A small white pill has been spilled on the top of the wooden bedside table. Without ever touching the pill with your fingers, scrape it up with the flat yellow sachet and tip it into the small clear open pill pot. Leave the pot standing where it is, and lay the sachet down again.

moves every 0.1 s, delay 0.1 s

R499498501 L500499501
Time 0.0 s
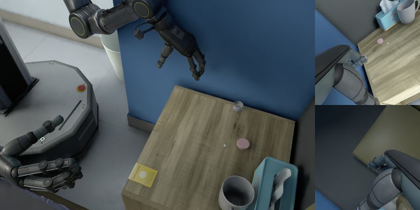C553 R451624322588485545542481412114t518487647i525624648m505625649r485625645l467623622e314660338 L516669419500600500407500538114t518513647i525376648m505376649r485375645l467377622e432658472

hold
Ri501500500r500488501l500497501
Ri502500500m502500500r500451492l502474508
Ri503500500r502430465l507437495 L499499501
Rm502500500r503440437l509428462
Rr503471444l505454445
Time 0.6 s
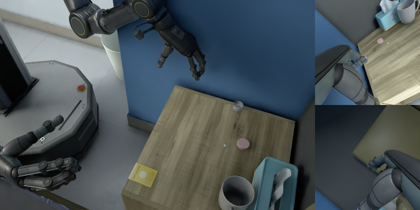C553 R451624322588485545543481412114t518487647i527624649m506625649r485576636l469593630e314660338 L516669419500600500407500538114t518513647i525376648m505376649r485375645l467377622e433658472

Rm501500500l502486455
Rl500502483
Ri500499500r500500497l501500493
R499502502502501502500t500503501i500494501m500496500 L503497499499500498500
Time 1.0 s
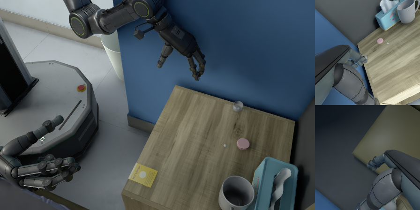C553 R451624322588485545542481412114t518487647i528624648m507625649r488547580l474546574e314660338 L516669419500600500407500538114t518513647i525376648m505376649r485375645l467377622e432658472

R499507505507503505500t500507501i500491501m500493500 L508493496497500495500
R499515508512505509500t500510501i500489500m500490500 L515487491494501490500
R499522511517507512500t500511500i500489500m500489500 L520481488492501487500
R500529513522509515500t500511500i500490500m500489500 L523476486491502484500
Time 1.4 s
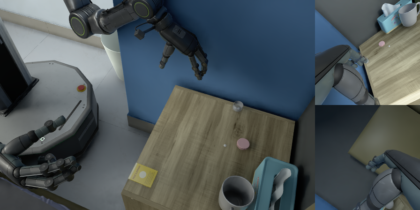C553 R451626323590487542541489409104t518494648i528614650m507618649r488547578l475546571e313662341 L519667417505600497408506538114t518513647i525376648m505376649r485375645l467377622e433658472

R501534515525511517500t500511500i500490500m500489500 L525471485490502481500
R503537516527511518500t500511500i500496500m500489500 L526467484489502479500
R504539517527511519500t500504500i500496500m500495500 L525464484488501479500
R506541517527511519500t500503500i500497500m500495500 L522462485488501479500
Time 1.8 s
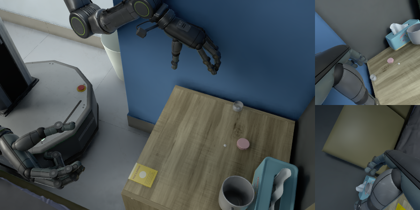C553 R452639327596495527527524407077t518508648i528602649m507604649r488547578l475546571e317669355 L529658411526595486412530538114t518513647i525376648m505375649r485375645l467377622e433657472

R507542517527512520500t499500500i500499500m500499500 L519460487488502479500
R509543517527512520500t500510500i500496500m500495500r500501499l500501499 L516458488488502479500
R510543517527512521500t500501500i500499500m500499500r500501500l500501500 L514457490488502479500
R512545516527511521500t500502500m500498500 L511455491488502478500
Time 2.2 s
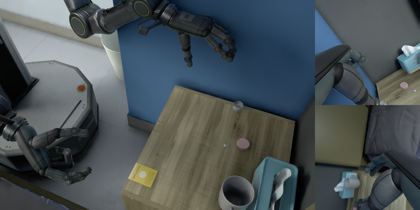C553 R454655332598512514504558419071t518511648i528600649m507600649r488548578l475546571e329675368 L538643405549583473424556534114t518513647i525376648m505375649r485375645l467377622e433657472

R513546516526511522500t500498500m500501500r500500501l500500501 L508455492488502478500
R515548516525512523500t500499500 L505454494488502479500
R516548516525512524500 L502453495487502479500
R518550516524512525500 L499452497487502479500
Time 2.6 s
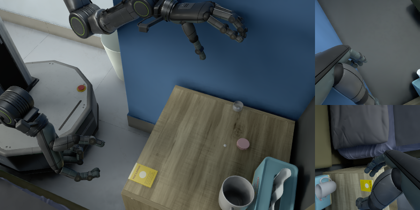C553 R458673337594534507476579443068t518513648i528599649m507599649r488548578l474547571e345676374 L542627401567563461442577527114t518513647i525376648m505375649r485375645l467377622e432658472

R519550515523511526500 L496453498488502479500
R519549515520510526500 L494455500489502480500
R518545513518509524500 L492459502489502482500
R515537511514507520500 L492467503491501485500
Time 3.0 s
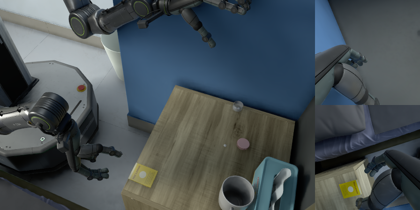C553 R464693343581559507445579472069t518512648i528599649m507599649r488548579l474547571e363673373 L542609400579539453465592516114t518513647i525376648m505375649r485375645l467377622e432658471

R511527508510505516500 L493475503493501488500
R507516506506502511500 L494484502496501492500
R503507503 L497491501
L498496501
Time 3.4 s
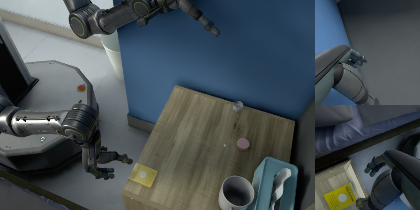C553 R468705347567573511428568487069t518512648i528599649m507599649r488548579l474547571e376669371 L540599400583522449480598508114t518513647i525376648m505375649r485375645l467377622e432658472

R499499500500500500500
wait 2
R500499501
hold
L499498502
R500498501
hold
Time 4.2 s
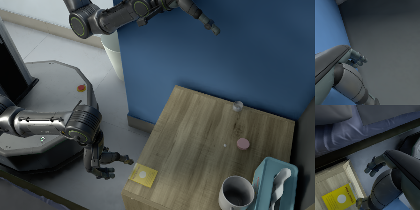C553 R469706347566574512427567487069t518512648i528599649m507599649r488548579l474547571e377668371 L540598400583520449481598508114t518513647i525376648m505375649r485375645l467377622e432658472

hold
hold
R507502496
R514505491
R519507487
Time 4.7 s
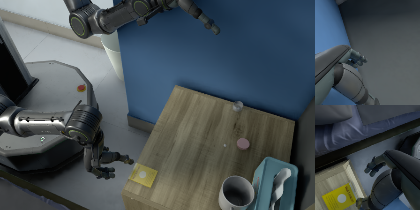C553 R469706347566574512427567487069t518512648i528599649m507599649r488548579l474547571e377668370 L540598400583520449481598508114t518513647i525376648m505375649r485375645l467377622e432658472

R518509487
R516512489
R512515491500501500500
R508512495
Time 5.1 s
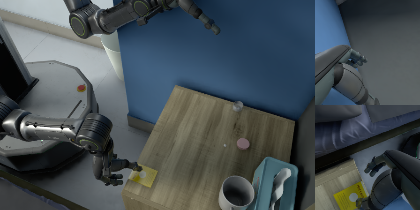C553 R476709342566574512427567487069t518512648i528599649m507599649r488548579l474547571e382665366 L540598400583520449481598508114t518513647i525376648m505375649r485375645l467377622e432658472

R503508498
R500504500
R499503501
R495503503
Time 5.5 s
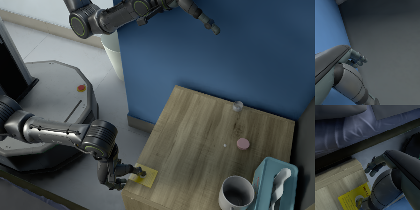C553 R478713341566574511427567488069t518512648i528599649m507599649r488548579l474547571e384664366 L540598400583520449481598508114t518513647i525376648m505375649r485375645l467377622e432658472

R491502504t500502500
R487501506
R486500506t500505500
R486500506t500506500
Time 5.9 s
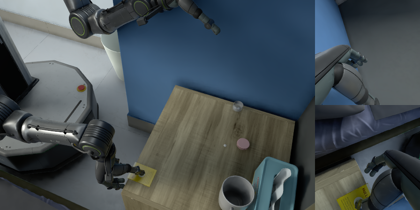C553 R476714342566574511427567488072t518509648i528599649m507599649r488548579l474547571e382665367 L540598400583520449481598508114t518513647i525376648m505375649r485375645l467377622e432658472

R487500506
R489500505t500507500
R492500504
Rt500507500
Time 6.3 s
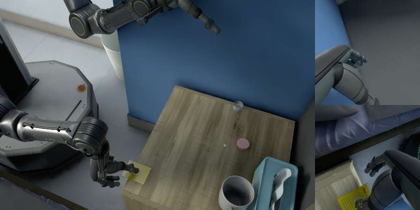C553 R472714343566574511427567488071t518510648i528599649m507599649r488548579l474547571e378667369 L540598400583520449481598508114t518513647i525376648m505375649r485375645l467377622e432658472

hold
Rt499508499
R499501501
Rt499508499
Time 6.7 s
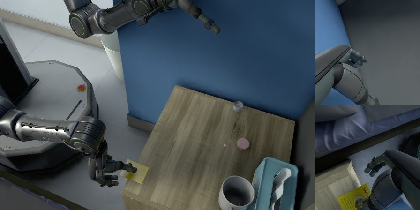C553 R471714344566574511427567488070t518511648i528599649m507599649r488548579l474547571e377668369 L540598400583520449481598508114t518513647i525376648m505375649r485375645l467377622e432658472

hold
R498501501500500499500t500505500i500499500m500498500
R497499501501500494500t500502501i500495500m500495500
R497497501503500487500t500501501m500495500
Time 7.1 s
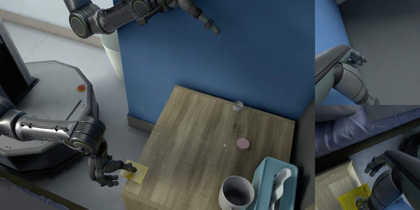C553 R471714344567573511428568488069t518512647i528599649m507598649r488548579l474547571e377668369 L540598400583520449481598508114t518513647i525376648m505375649r485375645l467377622e432658472

R497496501504500482500i500495500m500495500
R497495501504500480500i500495500m500495500
R497495502504501479500i500495500m500495500
R498495503504501479500i500495500m500495500
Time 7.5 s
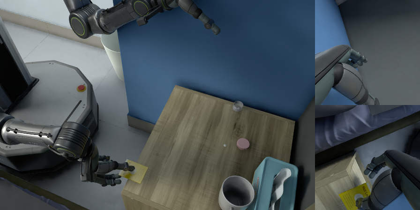C553 R470712344581557514443582492061t518513648i528592649m507591649r488548579l474547571e367671369 L540598400583520449481598508114t518513647i525376648m505375649r485375645l467377622e432658472

R499496504504501479500i500495500m500495500
R500497504504500479500i500495500m500495500
R501499505504500479500i500495500m500495500
R502500505504500479500i500494500m500495500
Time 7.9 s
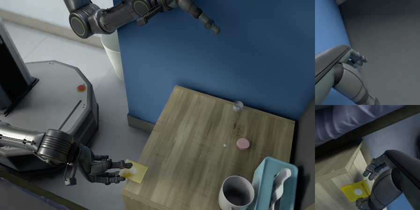C553 R471710346593532516468595498054t518513648i528585649m507584649r488548579l474547571e352675370 L540598400583520449481598508114t518513647i525376648m505375649r485375645l467377622e432658472

R502501506504500479500i500494500m500495500
R502501506504501480500i500494500m500495500
R501500504502501486500i500494500m500495500
R500499502501501492500i500494500m500495500
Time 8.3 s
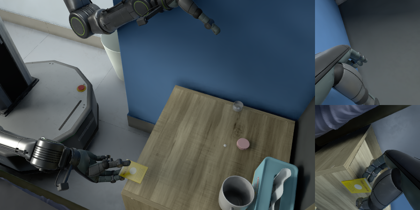C553 R472710347598509516491600503047t518513648i528577649m507578649r488548579l474547571e344676373 L540598400583520449481598508114t518513647i525376648m505375649r485375645l467377622e432658472

R500498501500500497500i500494500m500495500
Ri500494500m500495500
Ri500494500m500495500
Ri500494500m500495500
